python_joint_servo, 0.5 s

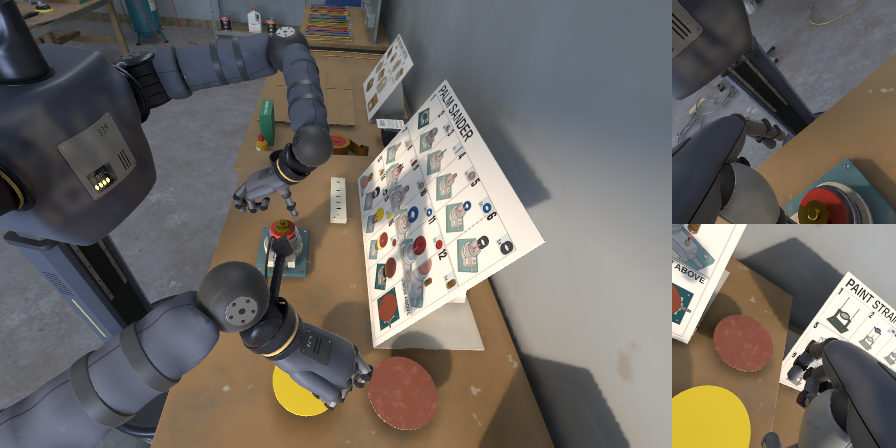R joints 72 50 -63 103 54 -80 48, 601 -239 153, 0 0 -100, 100 0 0, 38, tips 15 11 114, 15 84 115, 6 43 74, -10 40 66, -21 39 59. L joints 102 27 -106 98 134 -93 -108, 390 99 138, 0 6 -100, 100 8 0, 96, tips 15 12 123, 24 -105 124, 6 -104 126, -10 -40 66, -22 -39 59. Torso joints 682. Base. Camera 624 -430 656, -10 70 -70, 98 20 6
right.servo_j([1.253, 0.880, -1.100, 1.804, 0.944, -1.394, 0.837])
right.gripper.move(0.038)
right.move_thumb(0.015, 0.011, 0.114)
right.move_index(0.015, 0.084, 0.115)
right.move_middle(0.006, 0.043, 0.074)
right.move_ring(-0.010, 0.040, 0.066)
right.move_little(-0.021, 0.039, 0.059)
left.servo_j([1.787, 0.464, -1.855, 1.711, 2.334, -1.624, -1.892])
left.gripper.move(0.096)
left.move_thumb(0.015, 0.012, 0.123)
left.move_index(0.024, -0.105, 0.124)
left.move_middle(0.006, -0.104, 0.126)
left.move_ring(-0.010, -0.040, 0.066)
left.move_little(-0.022, -0.039, 0.059)
torso.move(0.682)
base.move(0.000, 0.000, 0.000)

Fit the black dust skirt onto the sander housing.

right.servo_j([1.254, 0.879, -1.100, 1.805, 0.943, -1.396, 0.839])
right.move_index(0.015, 0.083, 0.115)
right.move_middle(0.006, 0.044, 0.073)
left.servo_j([1.816, 0.530, -1.834, 1.750, 2.358, -1.632, -1.845])
left.move_middle(0.007, -0.106, 0.125)
left.move_ring(-0.010, -0.040, 0.065)
